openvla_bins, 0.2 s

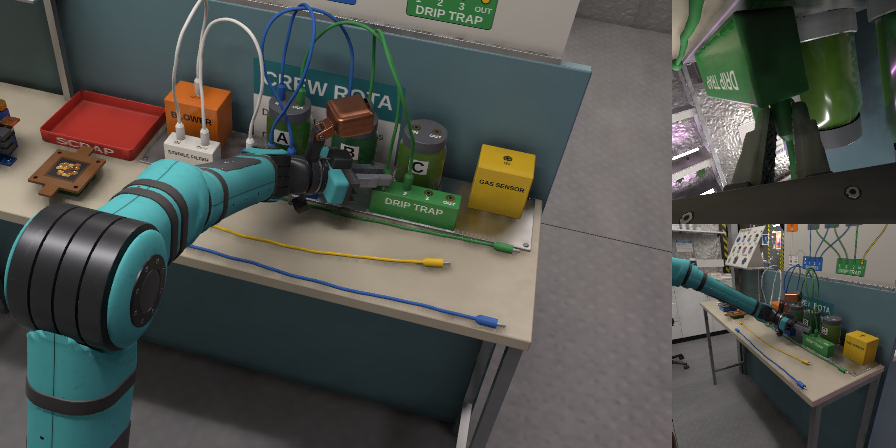R 83 -86 1274, 90 -1 43, -34 -65 68, 14. Camera 860, 7 -74 -67

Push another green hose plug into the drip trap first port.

127 127 127 128 128 128 1
